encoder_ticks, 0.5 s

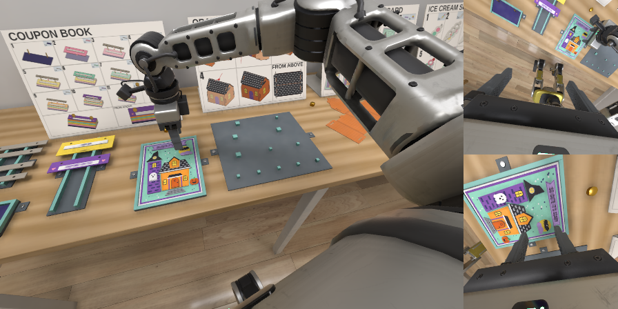R joints 101 19 -108 80 -77 77 -18, 501 -72 69, 0 0 -100, 97 -24 0, 53. L joints 163 24 -131 75 150 -109 37, 363 178 454, 0 0 -100, 0 -100 0, 110. Torso joints 359. Base. Head -27 48. Camera 110 -36 406, 59 -30 -75, -46 -89 0
3192,2264,816,2958,1167,2928,1839,53,3904,2321,562,2902,3754,806,2467,110,359,0,0,2048,1739,2596

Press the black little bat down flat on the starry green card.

3261,2250,834,3039,1210,2953,1926,110,3905,2321,562,2901,3754,805,2466,110,359,0,0,2048,1739,2596
